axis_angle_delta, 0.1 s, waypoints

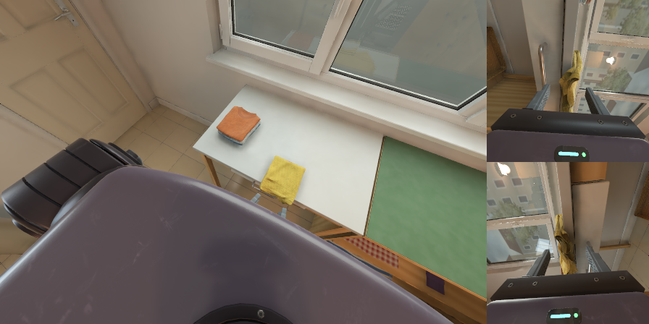R 318 -50 -4, 98 20 -4, -4 1 -100, 70. L 320 79 -4, 98 -22 -3, 4 0 100, 70. Base. Camera 107 32 762, 41 23 -88, 49 -87 0

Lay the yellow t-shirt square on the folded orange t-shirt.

right position: 0.3 -0.1 0.0
left position: 0.1 0.1 0.0; rotation: -0.66 0.66 0.35 0.5
base: 0.0 0.0 0.0
